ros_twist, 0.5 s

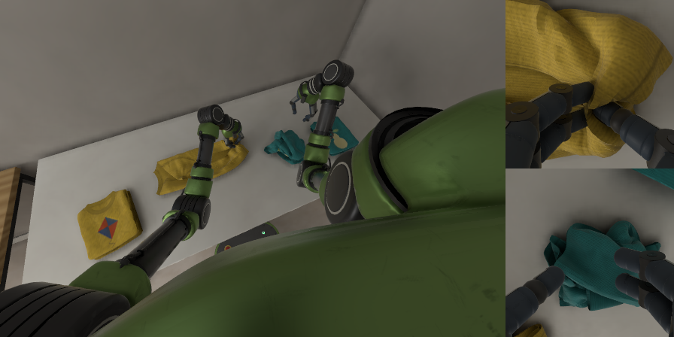R 514 -443 173, 0 1 -100, -86 -51 0, 40, tips 0 -29 145, 12 28 147, -12 28 147. L 558 -122 60, 0 2 -100, 1 -100 -2, 0, tips 0 11 145, 12 -4 147, -12 -3 146. Base. Camera 90 -26 764, 39 -17 -90, -39 -92 0

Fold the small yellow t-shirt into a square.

right_twist: {linear: {x: 0.000, y: 0.000, z: 0.000}, angular: {x: 0.00, y: 0.00, z: 0.00}}
right_gripper: {position: 0.040}
right_thumb: {thumb_x: 0.000, thumb_y: 0.000, thumb_z: 0.000}
right_index: {index_x: 0.000, index_y: 0.000, index_z: 0.000}
right_middle: {middle_x: 0.000, middle_y: 0.000, middle_z: 0.000}
left_twist: {linear: {x: -0.002, y: 0.061, z: 0.101}, angular: {x: -0.10, y: 0.01, z: 0.00}}
left_gripper: {position: 0.000}
left_thumb: {thumb_x: 0.000, thumb_y: 0.000, thumb_z: 0.000}
left_index: {index_x: 0.000, index_y: 0.000, index_z: 0.000}
left_middle: {middle_x: 0.000, middle_y: 0.000, middle_z: 0.000}
cmd_vel: {linear: {x: 0.000, y: 0.000}, angular: {z: 0.000}}
